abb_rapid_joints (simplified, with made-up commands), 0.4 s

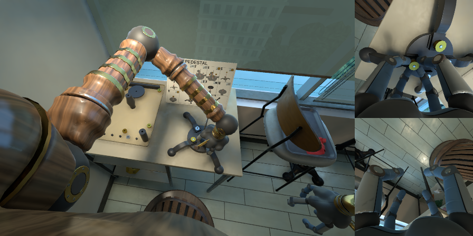R joints 107 89 -128 135 60 -65 -55, 303 -500 933, 0 0 -100, 0 100 0, 80, tips 0 -50 179, 50 0 179, 0 50 179, -50 0 179. L joints 10 88 -122 116 68 -70 27, 472 -38 926, 12 11 -99, -8 99 10, 25, tips 0 24 180, 23 -3 180, -2 -21 180, -22 1 180. Torso joints 470. Base. Camera 101 18 1701, 52 17 -84, 31 -95 0
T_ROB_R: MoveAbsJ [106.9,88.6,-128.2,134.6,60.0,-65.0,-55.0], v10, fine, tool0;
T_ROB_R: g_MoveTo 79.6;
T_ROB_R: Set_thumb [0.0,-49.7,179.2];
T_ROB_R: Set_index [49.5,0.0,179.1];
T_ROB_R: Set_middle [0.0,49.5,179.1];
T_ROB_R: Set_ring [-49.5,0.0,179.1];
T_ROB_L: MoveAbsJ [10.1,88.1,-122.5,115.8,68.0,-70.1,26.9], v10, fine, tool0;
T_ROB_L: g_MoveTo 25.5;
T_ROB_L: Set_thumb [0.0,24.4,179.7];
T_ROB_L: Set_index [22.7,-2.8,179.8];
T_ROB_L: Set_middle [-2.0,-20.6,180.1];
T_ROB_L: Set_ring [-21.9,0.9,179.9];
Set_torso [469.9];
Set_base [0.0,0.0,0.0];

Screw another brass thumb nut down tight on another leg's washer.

T_ROB_R: MoveAbsJ [107.0,88.6,-128.2,134.8,59.9,-65.0,-54.9], v10, fine, tool0;
T_ROB_R: g_MoveTo 79.4;
T_ROB_R: Set_thumb [0.0,-49.6,179.2];
T_ROB_R: Set_index [49.6,0.0,179.2];
T_ROB_R: Set_middle [0.0,49.6,179.2];
T_ROB_R: Set_ring [-49.6,0.0,179.2];
T_ROB_L: MoveAbsJ [9.8,88.7,-123.0,115.8,68.5,-69.5,20.9], v10, fine, tool0;
T_ROB_L: g_MoveTo 6.4;
T_ROB_L: Set_thumb [0.0,7.7,171.6];
T_ROB_L: Set_index [0.8,0.3,167.4];
T_ROB_L: Set_middle [0.1,-0.5,167.4];
T_ROB_L: Set_ring [-2.2,-0.5,167.8];
